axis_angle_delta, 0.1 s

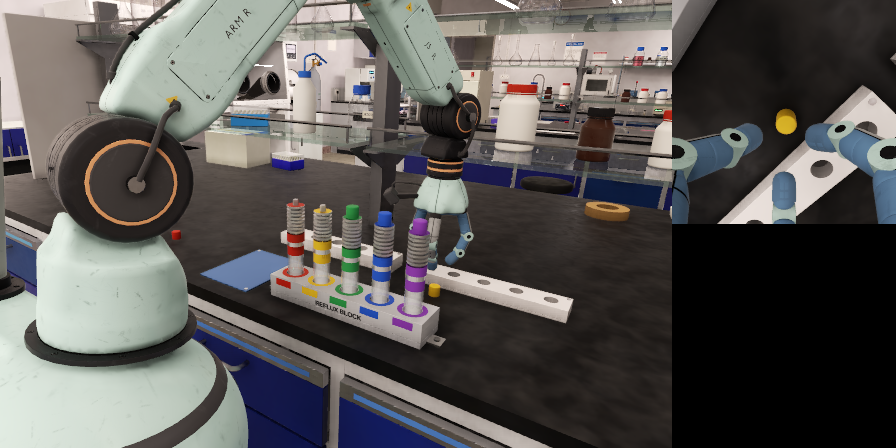R 451 -166 896, 0 0 -100, 98 17 0, 36, tips 0 -26 147, 22 13 146, -22 13 146. Base. Camera -284 -437 1205, 79 53 -31, 56 -83 2

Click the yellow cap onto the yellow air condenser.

position: 0.5 -0.3 -3.0; rotation: -0.04 -0.05 -1.00 7.5; thumb: 0.0 0.0 0.0; index: 0.0 0.0 0.0; middle: 0.0 0.0 0.0
base: 0.0 0.0 0.0
